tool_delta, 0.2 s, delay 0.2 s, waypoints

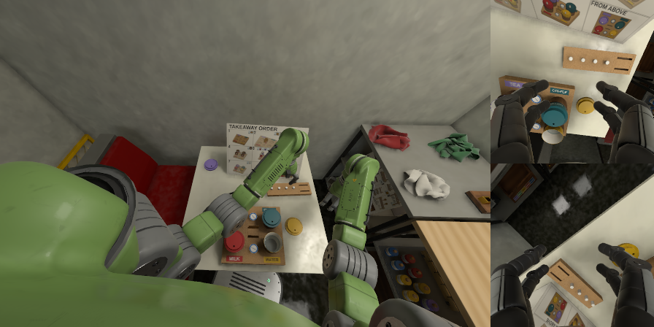R 389 707 304, 0 100 0, -62 0 -79, 79, tips 19 -48 146, 18 48 147, -18 48 147, -18 -48 147. L 155 642 361, 0 100 0, 99 0 12, 72, tips 18 44 146, 18 -44 147, -18 -44 146, -18 44 147. Base. Camera 837, 0 82 58, 100 0 0

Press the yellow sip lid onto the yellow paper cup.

R500501519500500500501t500500500i500499500m500501500r500500500 L500500519500500500499t500500500i500500500m500500500r500500500 B500500500
